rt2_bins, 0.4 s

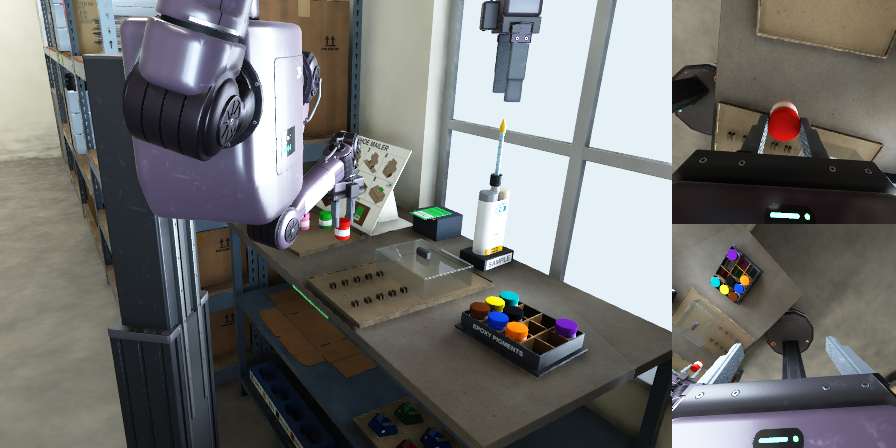R 443 27 541, 0 0 -100, 0 -100 0, 110. L 136 546 133, -1 1 -100, 63 77 0, 41. Base. Camera 325 -746 608, -15 93 -35, 99 16 1

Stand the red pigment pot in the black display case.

0 128 128 128 128 128 128 0 191 85 128 127 127 92 184 128 128 128
